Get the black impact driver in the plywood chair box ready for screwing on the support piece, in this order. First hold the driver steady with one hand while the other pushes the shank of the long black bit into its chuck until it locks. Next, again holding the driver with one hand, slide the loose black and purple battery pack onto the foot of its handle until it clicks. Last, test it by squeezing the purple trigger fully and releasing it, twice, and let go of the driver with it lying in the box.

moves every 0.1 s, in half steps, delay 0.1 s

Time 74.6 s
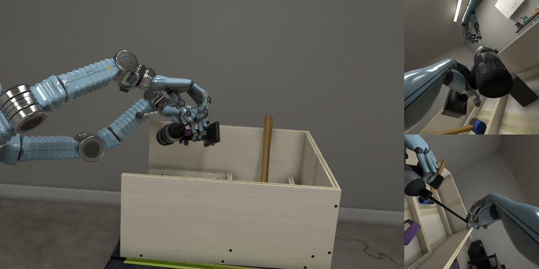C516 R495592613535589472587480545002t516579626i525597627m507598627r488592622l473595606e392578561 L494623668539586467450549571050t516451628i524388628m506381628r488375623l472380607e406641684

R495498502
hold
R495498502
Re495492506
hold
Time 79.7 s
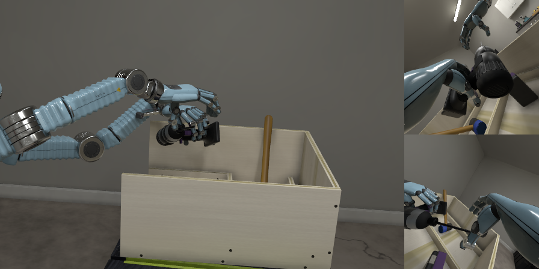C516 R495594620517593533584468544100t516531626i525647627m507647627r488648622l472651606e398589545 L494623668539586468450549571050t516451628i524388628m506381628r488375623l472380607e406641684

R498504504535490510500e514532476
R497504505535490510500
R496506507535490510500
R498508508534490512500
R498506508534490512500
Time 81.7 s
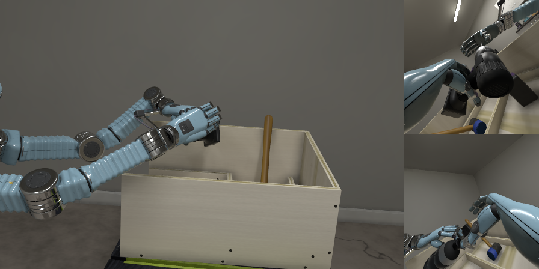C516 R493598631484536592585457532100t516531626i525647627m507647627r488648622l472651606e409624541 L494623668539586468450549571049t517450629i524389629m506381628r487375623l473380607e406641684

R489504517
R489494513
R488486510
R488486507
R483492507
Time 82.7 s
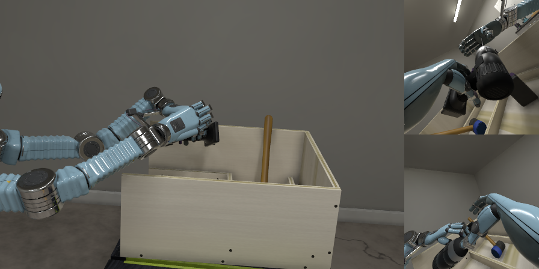C516 R487599636484536592585457532100t516531626i525647627m507647627r488648622l472651606e408622536 L494623669539586467451549572050t515452629i524390629m506381629r488375623l474379607e405640684

R473510509
R477508511
hold
hold
Lt504486500i500502499r499504500l498504502
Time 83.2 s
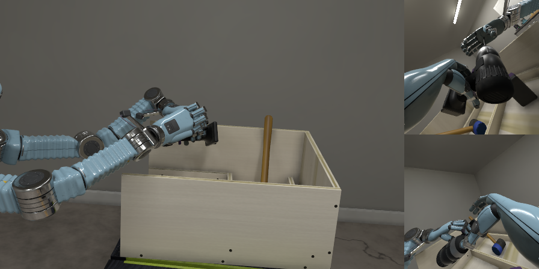C516 R484600636484537592585457532100t516531626i525647627m507647627r488648622l472651606e407622534 L494624669539586467452550572051t513453628i524390629m507381629r489375623l474378607e405640684

R492502507
R498498504
R512490497
R522482491 Lt505485501
R528478485
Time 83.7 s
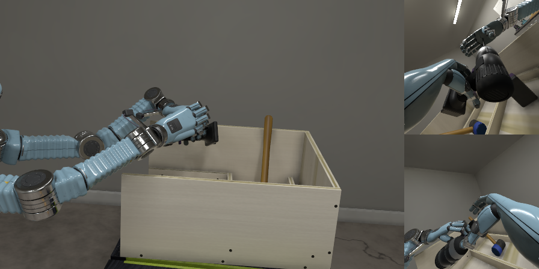C516 R487598635483537591585458533100t516531626i525647627m507647627r488648622l472651606e408623537 L494623668539586466452550572051t515452628i525389629m507381629r488375623l473379607e406640684

R529476476
R527478473
R519484478 Li499505498
hold
hold
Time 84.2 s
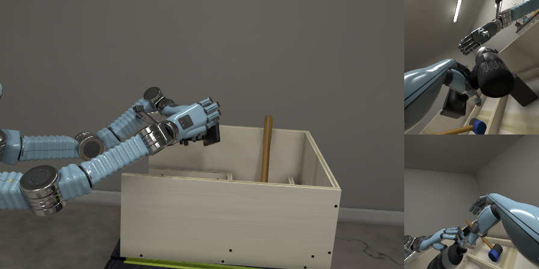C516 R493594631483537592585457532100t516531626i525647627m507647627r488648622l472651606e409622542 L494623668539586468450549571049t518450629i524389628m506381628r488376623l472380607e406641684

hold
hold
hold
R506486478t500494500i500506500m500506500r500506500l501501500e498488499
R515474456t500492500i500508500m500508500r500507500l501503499e497480501
R521464435498500499500r500507500 L494490499t499489499r501503500
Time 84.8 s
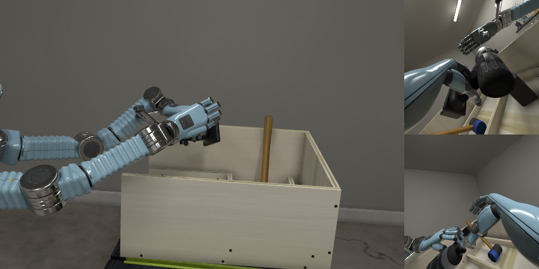C516 R495593628484536592585458532106t516528626i525650628m507650628r488651622l472652606e409620541 L494623669539586468450549571049t518450629i524389628m506381628r488376623l472380608e405641684

R522464424495500497500l500503497 L489488499496502500500
R510476429484502492500 L479482501492504503500
R492488443473506487500 L471476504489504504500
R483496454467506486500 L464474505488506503500
R479502461467506486500 L462474504488506503500
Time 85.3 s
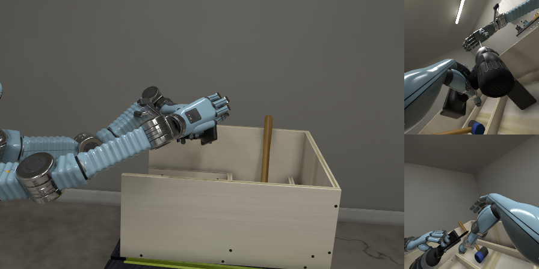C516 R498588610489551586583457536108t516523626i525655627m507655628r488656622l473652606e406612538 L490621669537585462451553570050t518451629i524388628m506381628r488376623l472379608e405642685

R479506465467506486500 L466476506488506505500
R479506465467506486500 L466476506488506505500
R478504467467504486500e480470468 L464474505488506503500t498488500l500503500
R478508472467504486500e476472466 L466474506488506503500
R478510481467504486500 L466478506489506504500
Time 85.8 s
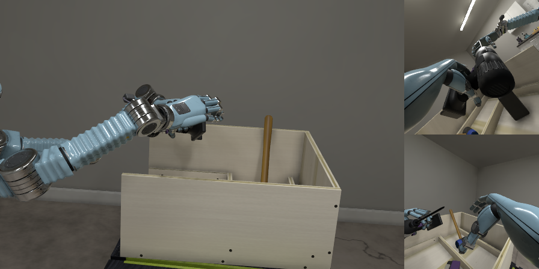C516 R493591600501576565579460545108t516523626i525655627m507655628r488656622l473652606e401606527 L481616670533581451454559567050t517451629i524389628m506381628r488376623l472380607e404645686

R480516490469504487500 L469478505488504505500
R477512506468504484500 L469474505489504504500
R477518520468504484500 L467476504489506504500
R480524532469504482500 L471480504489506504500
R480528541469504482500 L473482505489504504500
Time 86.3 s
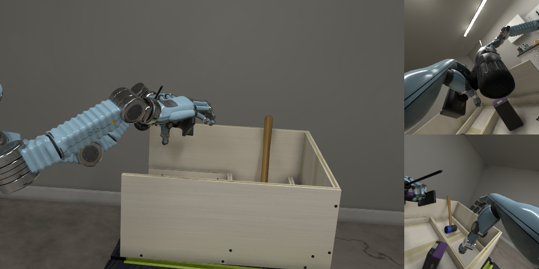C516 R489597599514590542577464553108t516523626i525655627m507655627r488656622l473652606e397601523 L473612670529577443456563563049t516451629i524389628m506381628r488376623l472379607e403647687

R479528543468504484500 L471480504491504505500
R479528543468504484500 L471480504492504503500e490502506
R483536543468504484500 L476482504492504503500e488502510
R488540543469504482500 L480484504492504503500e490502511
R496550540468504484500 L486488502
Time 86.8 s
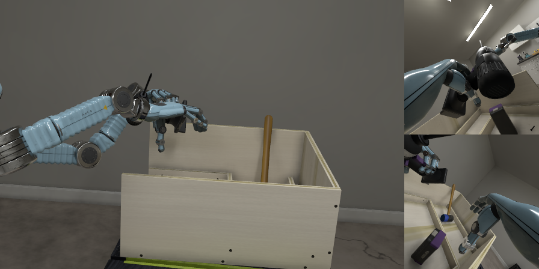C516 R486607611531595509574470561108t516523626i525655627m507655628r488656622l473652606e395592529 L466608671525572436457568559050t516451629i524389628m506381628r488376623l472379607e401650689

R502552541469504487500 L491488500496502503500
R506558538469506487500 L493490501
R510564538467506486500e514494562
R512566539467506486500e515502565
R510564538467508486500e519512571 L496492500
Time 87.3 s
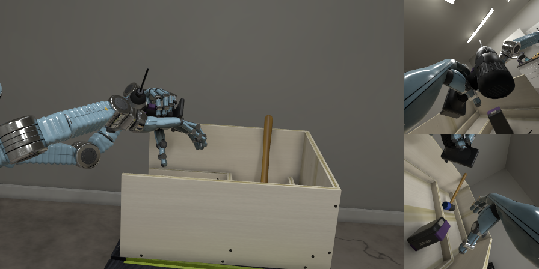C516 R488622619542589482574479564108t516523626i525655627m507655628r488656622l473652606e398590541 L465607671524571434457569559050t516451629i524389628m506381628r488376623l472379607e401650689

R511566537469506487500e519520571
R512564535471506486500e515524570
R509550527477504489500e510522556
R505532518484502492500e506516538
R499512506493502496500e501506521
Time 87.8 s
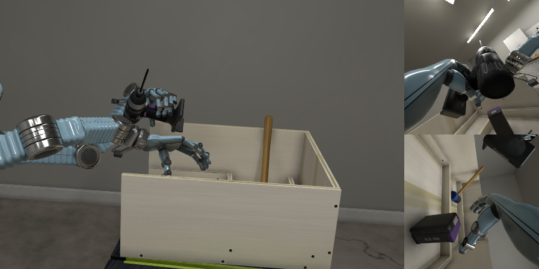C516 R493639628550574454575489565108t516523626i525655627m507655628r488656622l473652606e403596561 L465607672524571434457569558050t516451629i524389628m506381628r488376623l472379607e401650689

R497502501
hold
hold
hold
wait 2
R498498499 Li500504499m500509496l501504501
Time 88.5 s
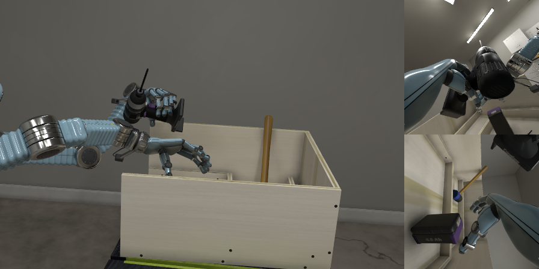C516 R493641629550573453576490564108t516523626i525655627m507655627r488656622l473652606e403596562 L465607671524571434457569559050t516451629i524389628m506381628r488376623l473379607e401650689

hold
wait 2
R501514494
R504532491
R507542490
R507542490500502500500
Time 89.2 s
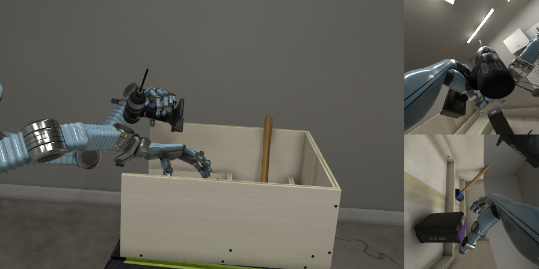C516 R494647628550573453576490564108t516523626i525655627m507655627r488656622l473652606e404600561 L465607671524571434457569559050t516451629i524389628m506381628r488376623l473379607e401651689

R506544487
R506542487
R505538489e504514500
R504530493e503510504
R500512496e505512503
